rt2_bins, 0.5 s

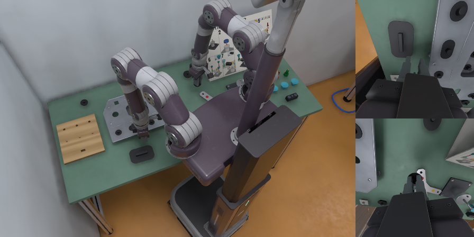R 391 -174 118, 0 -1 -100, 17 -98 1, 11. L 308 224 86, 0 0 -100, 89 -45 0, 23. Base. Camera -344 530 1365, 42 -33 -85, -62 -79 0

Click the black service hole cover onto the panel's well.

0 122 220 125 128 128 128 254 115 148 120 128 129 139 192 128 128 128
